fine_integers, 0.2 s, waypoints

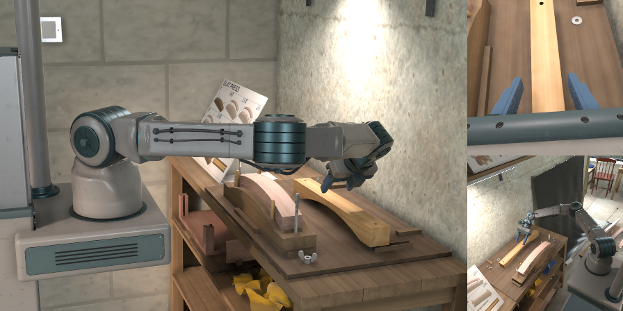R 648 78 100, -1 70 -71, 100 1 0, 62. Base. Camera -91 -1303 596, 30 92 -26, 95 -31 1
64799,7769,10041,-17591,-17716,-7167,6165,0,0,0

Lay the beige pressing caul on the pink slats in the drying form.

64805,7760,8121,-17535,-17680,-7258,6165,-1,1,4
